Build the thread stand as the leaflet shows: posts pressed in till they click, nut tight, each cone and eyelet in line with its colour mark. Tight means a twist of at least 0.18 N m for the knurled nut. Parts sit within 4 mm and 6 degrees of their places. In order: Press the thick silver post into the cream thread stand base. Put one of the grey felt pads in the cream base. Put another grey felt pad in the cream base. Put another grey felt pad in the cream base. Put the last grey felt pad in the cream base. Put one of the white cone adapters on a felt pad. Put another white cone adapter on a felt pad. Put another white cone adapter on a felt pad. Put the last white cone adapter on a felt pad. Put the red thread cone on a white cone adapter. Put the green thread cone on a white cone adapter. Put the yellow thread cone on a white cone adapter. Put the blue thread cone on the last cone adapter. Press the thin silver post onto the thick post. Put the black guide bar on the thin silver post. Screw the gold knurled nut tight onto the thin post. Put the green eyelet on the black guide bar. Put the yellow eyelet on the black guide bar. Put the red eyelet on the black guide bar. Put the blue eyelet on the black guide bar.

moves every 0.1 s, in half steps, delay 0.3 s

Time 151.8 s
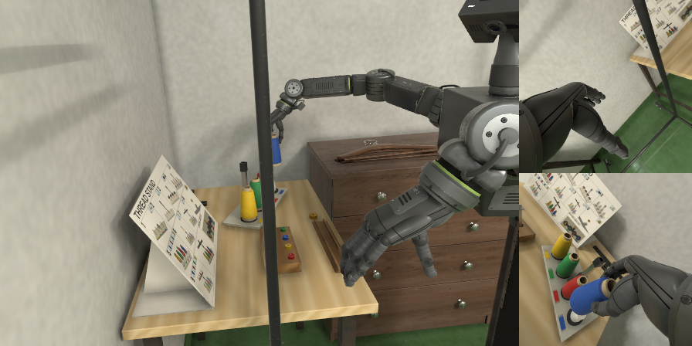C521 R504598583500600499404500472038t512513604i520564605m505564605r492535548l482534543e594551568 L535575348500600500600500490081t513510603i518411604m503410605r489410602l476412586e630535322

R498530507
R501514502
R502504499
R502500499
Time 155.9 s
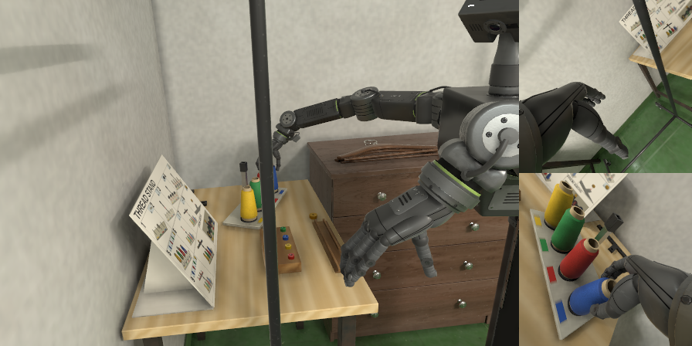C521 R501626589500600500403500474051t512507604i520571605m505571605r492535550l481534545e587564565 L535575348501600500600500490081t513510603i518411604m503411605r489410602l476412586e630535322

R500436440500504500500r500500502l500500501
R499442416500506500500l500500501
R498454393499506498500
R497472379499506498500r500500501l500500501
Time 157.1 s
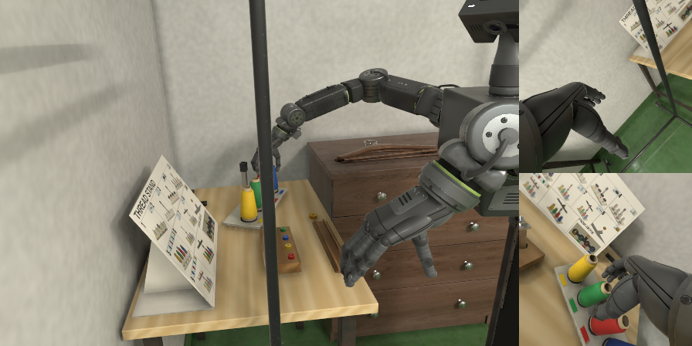C521 R499612541500600500401500484052t512507604i520571605m505572605r492534556l482533550e591549566 L535575348501600500600499490081t513510603i518411604m503410605r489410602l476412586e630535322

R498504365497506500500e434482451
R497508373498508501500
R498510383
R498514403498506501500
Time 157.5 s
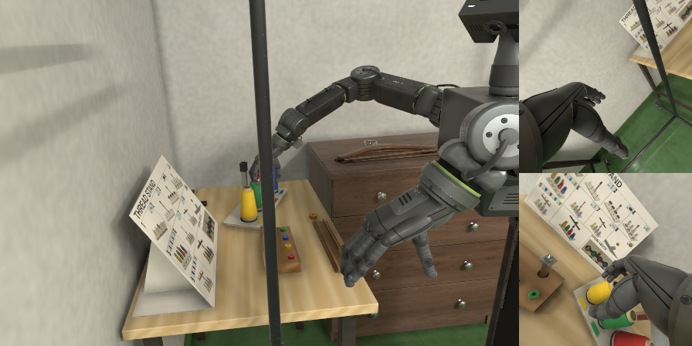C521 R498612517501600501401501488052t512507604i520571605m505572605r492533556l482533550e581545560 L535575348500600500600500490081t513510603i518411604m503410605r489410602l476412586e630535322

R499514423
R501514450
R502510470
R503506487500500500500
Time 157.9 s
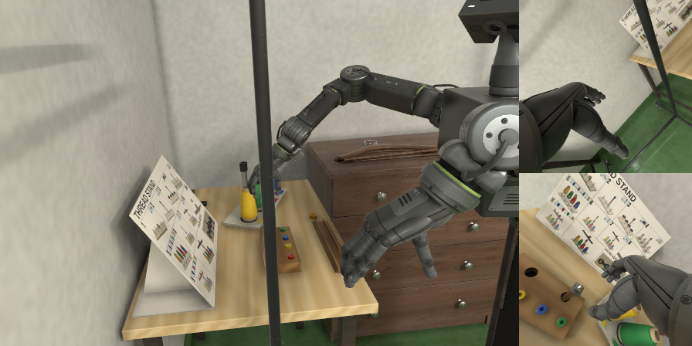C521 R497614499500600500400500491052t512507604i520571605m505572605r492533556l482533550e571545552 L535575348501600500600500490081t513510603i518411604m503410605r489410602l476412586e630535322

R502502496
hold
hold
hold
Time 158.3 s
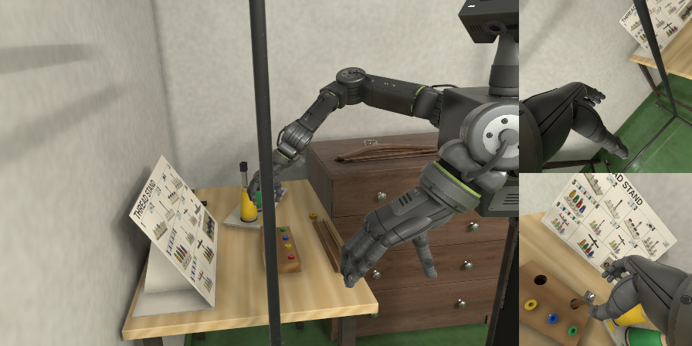C521 R497616495500600500400500492052t512507604i520571605m505572605r492533556l482533550e569546550 L535575348500600500600500490081t513510603i518411604m503410605r489410602l476412586e630535322

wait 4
R503500503
R501500504
hold
hold
hold
R503520500t500503500i500497500m500497500
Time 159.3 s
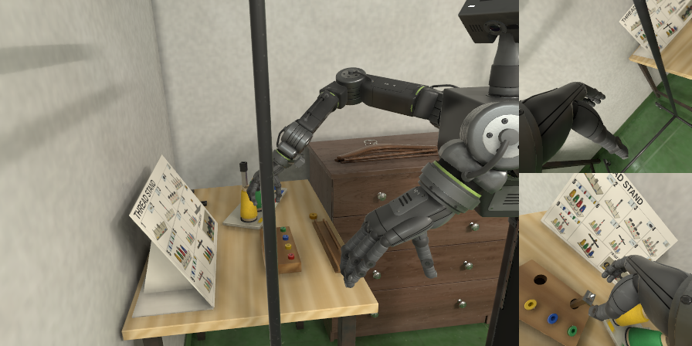C521 R497616496500600500400500491052t512507604i520571605m505572605r492533556l482533550e569546550 L535575348500600500600500490081t513510603i518411604m503410605r489410602l476412586e630535322

R504542499t500509500i500491500m500492500e489518493
R506558501t500502500i500499500m500499500e488524492
R504556502t500507500i500497500m500497500r500500499
R503540503t500503500i500497500m500496500r500501500
Rt500504500i500495500
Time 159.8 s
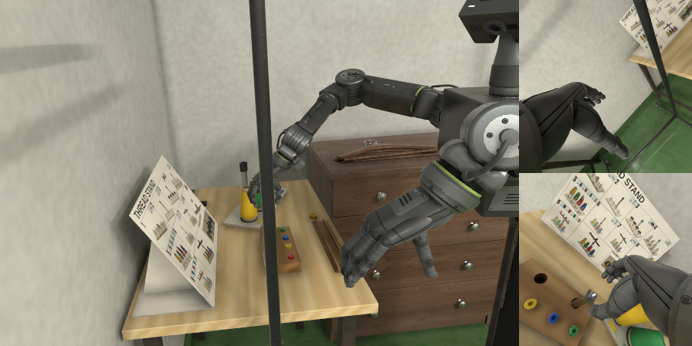C521 R497620495500600500400500491043t513511604i520566605m505567605r492533556l482533550e568549549 L536575348500600500600500490081t513510603i518411604m503411605r489410602l476412586e630535322

Rt500504500i500495500m500495500
R503500500i500499500m500499500
Rt500508499i500497500m500497499r500500498l501500499
Rt500499500i500499500m500499500r500499500l501500500
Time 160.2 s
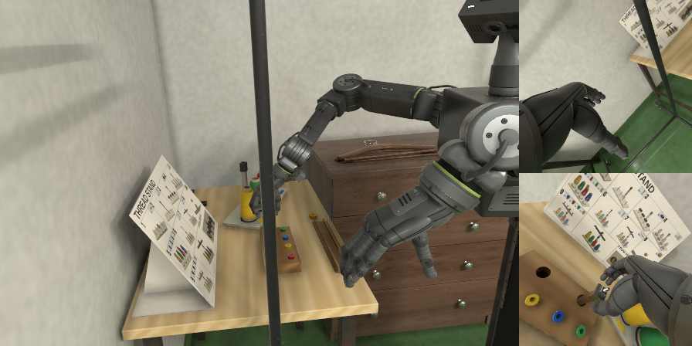C521 R497627496500600500400500491036t513515604i520563605m505563605r492534555l482533550e567551549 L535575348500600500600500490081t513510603i518411604m503411605r489410602l476412586e630535322

Rt500504499i500497499m500497499r500499500
Rt500502500i500496500m500496500l500500501
Ri500496500m500496500
Rt500503501m500496501
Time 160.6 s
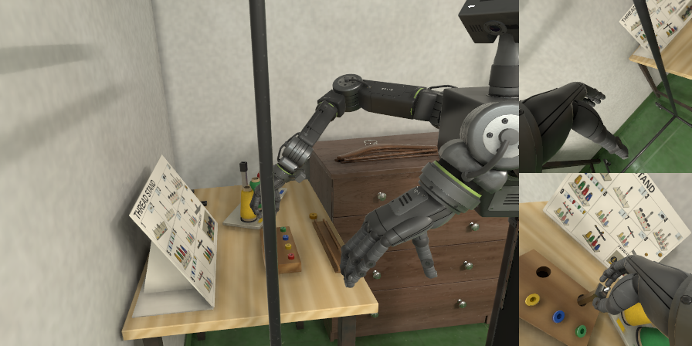C521 R497627495500600500400500491029t513519604i520560605m505560605r492534555l483533549e567551549 L535575348500600500600500490081t513510603i518411604m503410605r489410602l476412586e630535322

Ri500496500m500496500
Rt500503500i500496500m500495500
Rt500500499i500496500m500497500
Rt500502499i499500500m500499500
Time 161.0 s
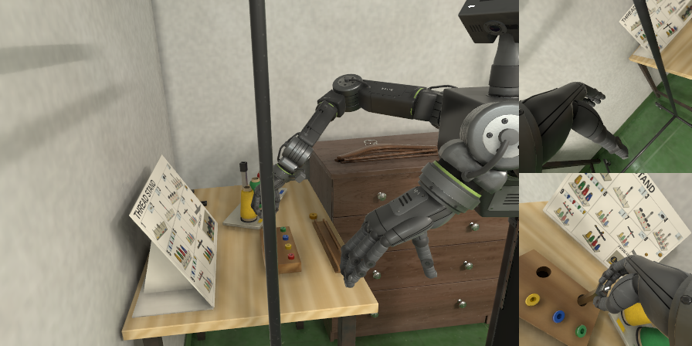C521 R497627495500600500400500491021t513522605i520556605m505556605r492533555l482533550e567551549 L535575348500600500600500490081t513510603i518411604m503410605r489410602l476412586e630535322

R501496502t500508498i500499499m500498499l500500499
R501490502t501514497i499497499m500496498r500500498l500500498
R501476502t501516496i500494498m500494497
R504456502t501514496i499493498r500500497l501500498
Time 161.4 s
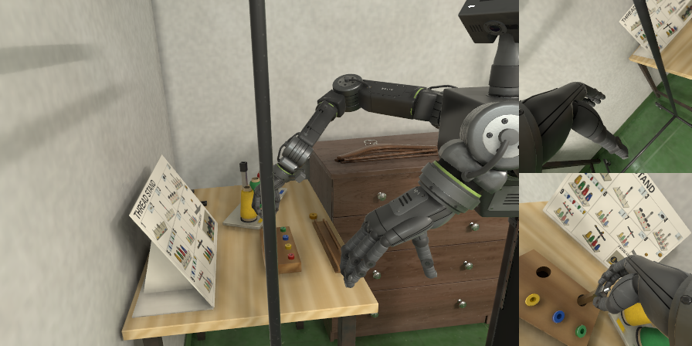C521 R497627495500600500400500491020t513522604i520555605m505554606r492533555l482533550e567551549 L535575348500600500600500490081t513510603i518411604m503411605r489410602l476412586e630535322

R502434506500504500500t501512497m499493497l501500498
R500414513500506500500r500500498
R499404527500510500500r500500498l500500498e523452512
R496400542500512500500e527452514
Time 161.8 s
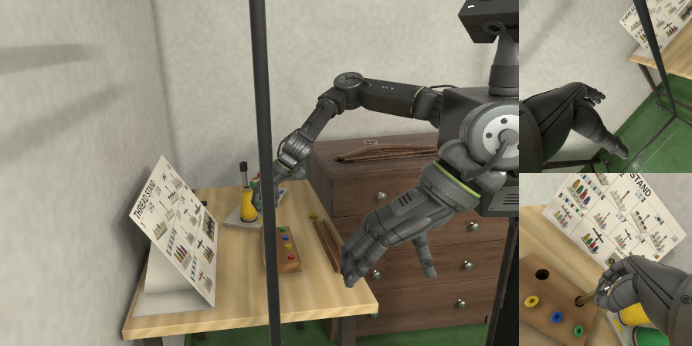C521 R497621496500600500400500492018t513525604i520555605m505555605r492533552l483533547e568548549 L535575348501600500600499490081t513510603i518411604m503410605r489410602l476412586e630535322

R489406563500516500500t501513496r500500498l500500498e534456519
R485418582500518500500
R480430599500518500500r500501498l500501498
R476442610500518500500
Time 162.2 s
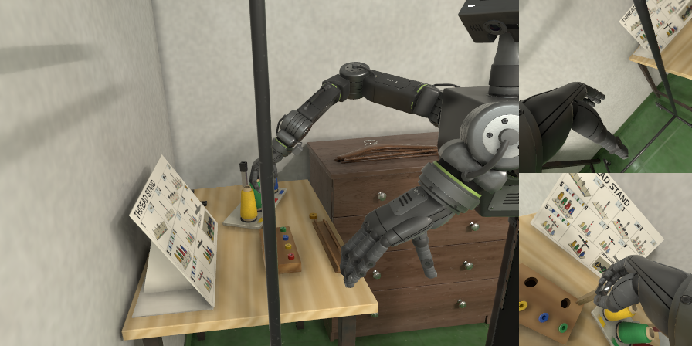C521 R496604502500600500400500499018t513524604i520554605m505554605r492533550l482533545e573541552 L535575348501600500600500490081t513510603i518411604m503410605r489410602l476412586e630535322

R473452615500520500500
R470458618500520500500e519496513
R468460619500520500500r499501499l500501499
R465460619501520502500
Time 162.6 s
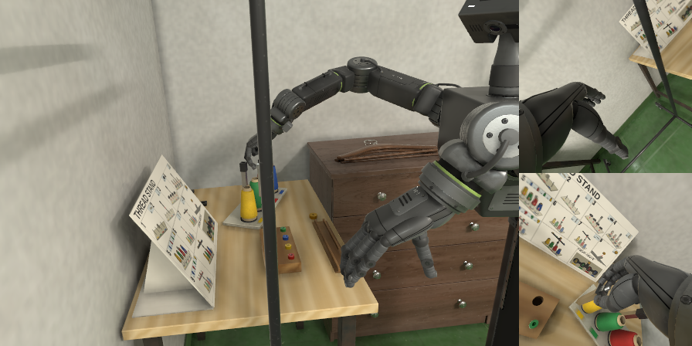C521 R492594520500600500400500510018t513524604i520554605m505554605r492534548l482534544e579539557 L535575348500600500600500490081t513510603i518411604m503411605r489410602l476412586e630535322

R465462619501520502500
R465464619503520500500
R467468615503518500500
R469474608501516502500t500513496r500501499e476504483
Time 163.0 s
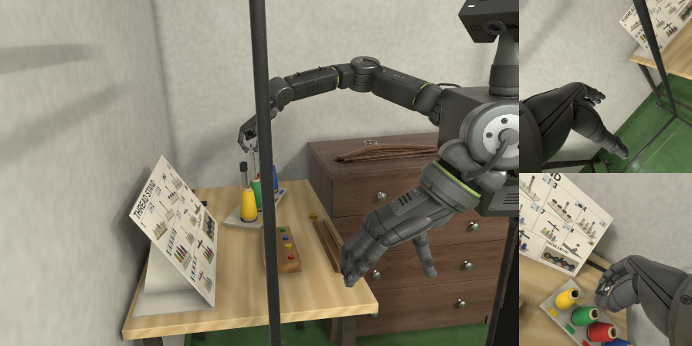C521 R485587540500600499402500522018t513524604i520554605m505554605r491535548l482535543e581539558 L535575348500600500600500490081t513510603i518411604m503410605r489410602l476412586e630535322

R473482594501514502500
R479492576501510502500
R485498554501508502500
R489502534
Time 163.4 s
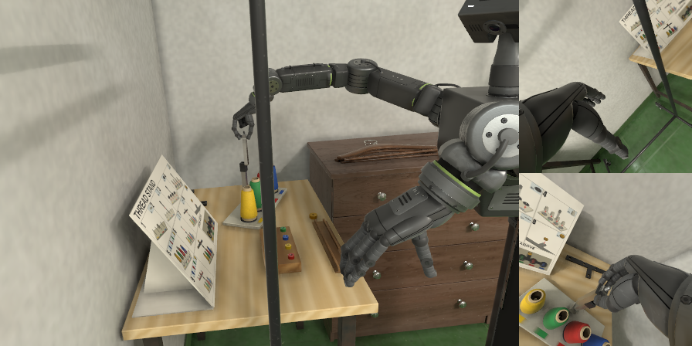C521 R480583559501600499405501531018t512524604i520554605m505554605r491536547l482535543e577540556 L535575348500600500600500490081t513510603i518411604m503411605r489410602l476412586e630535322

R495504519
hold
hold
hold
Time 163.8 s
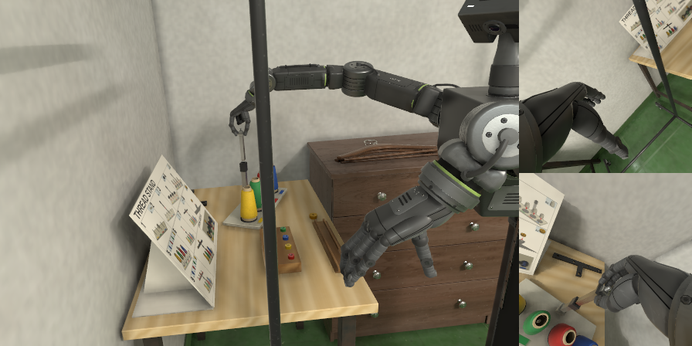C521 R477583566500600499406500534018t512524604i520554605m505554605r491536547l482535543e574542554 L535575348500600500600500490081t513510603i518411604m503410605r489410602l476412586e630535322

hold
hold
hold
hold
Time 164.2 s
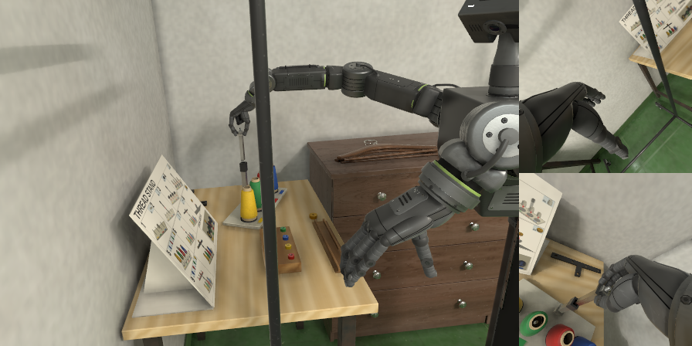C521 R477583567500600500406500534018t512524604i520554605m505554605r491536547l482535543e574542554 L535575348500600500600500490081t513510603i518411604m503410605r489410602l476412586e630535322

hold
hold
hold
hold
R503498497
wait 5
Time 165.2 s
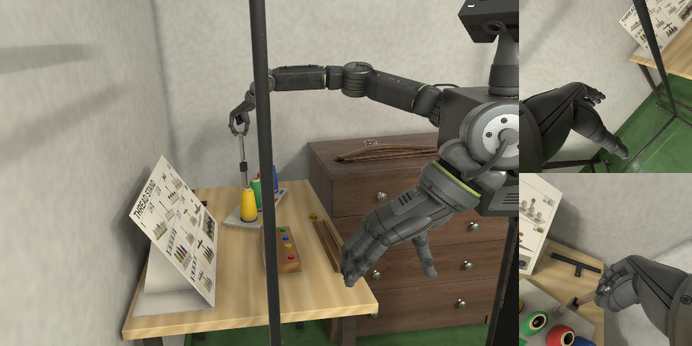C521 R477583566500600500406500534018t512524604i520554605m505554605r491536547l482535543e575542554 L535575348500600500600500490081t513510603i518411604m503411605r489410602l476412586e630535322

hold
R504498499500498500500
R505500496
R505502496
R504504499500498500500
R503506500
R503508500
R503508500
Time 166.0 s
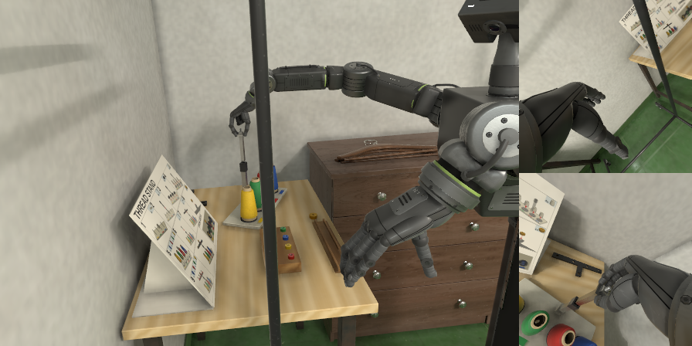C521 R478584566500600500406500533018t512524604i520554605m505554605r491536547l482535543e575542554 L535575348500600500600500490081t513510603i518411604m503410605r489410602l476412586e630535322

R503508500
hold
hold
hold
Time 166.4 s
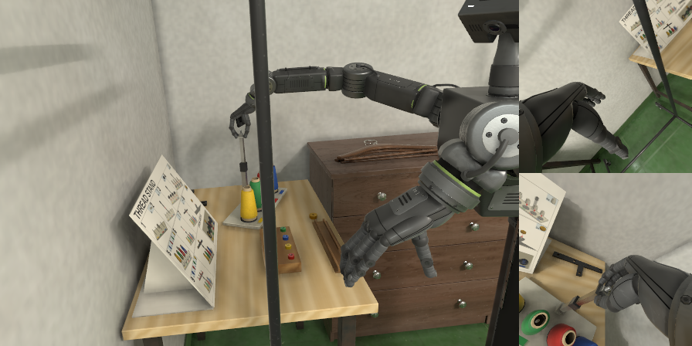C521 R478586566500600500406500533018t512524604i520554605m505554605r491536547l482535543e575543555 L535575348500600500600500490081t513510603i518411604m503411605r489410602l476412586e630535322

hold
R503508500
R503520500
R503528500
R502530499
